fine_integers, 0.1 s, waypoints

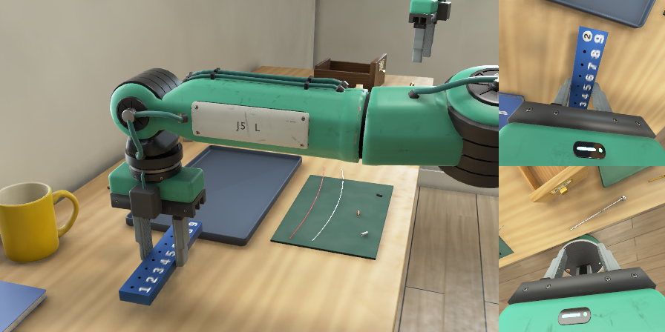R 524 -160 990, 1 1 -100, -10 -99 -1, 60. L 720 587 846, 0 -2 -100, -99 -17 0, 40. Camera 349 1086 1233, 40 -83 -39, -90 -43 -1
52364,-15958,98978,-31316,1626,-98,6044,72005,58673,84607,23917,-20128,230,3985

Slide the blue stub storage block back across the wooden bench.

52331,-16079,98977,-31310,1545,-91,6044,72306,59088,82638,23924,-20207,195,2963
